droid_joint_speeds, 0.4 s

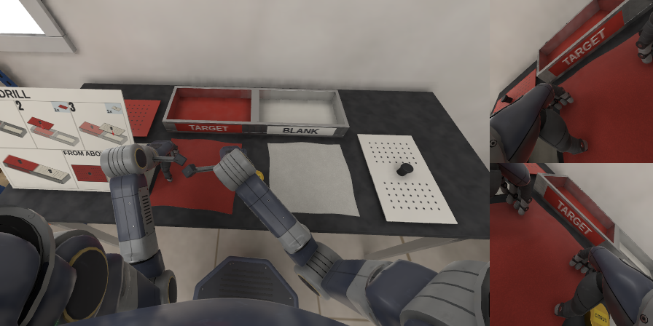R joints -36 21 -15 98 -18 -87 37, 420 86 15, 2 3 -100, 98 19 3, 78, tips 15 -4 124, 21 89 125, 4 90 126, -12 88 122, -27 89 109. L joints 14 2 2 119 7 -84 -10, 426 272 14, 2 0 -100, -100 -9 -2, 79, tips 15 2 124, 21 -90 126, 4 -94 125, -12 -90 122, -28 -92 108. Torso joints 526. Base. Head 5 57. Camera 99 6 573, 54 5 -84, 9 -100 0

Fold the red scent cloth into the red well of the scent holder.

[0.00, -0.04, -0.01, 0.04, -0.04, 0.04, 0.01, 0.36, 0.000, 0.016, 0.001, 0.000, -0.011, 0.000, 0.000, -0.008, -0.003, 0.000, -0.016, 0.000, 0.000, -0.012, 0.002, 0.00, -0.05, 0.00, 0.03, 0.01, 0.06, -0.01, 1.00, 0.006, -0.085, -0.033, -0.001, 0.066, -0.015, 0.000, 0.052, -0.008, 0.000, 0.034, 0.000, 0.000, 0.031, 0.000, 0.000, 0.000, 0.000, 0.000, 0.00, 0.00]
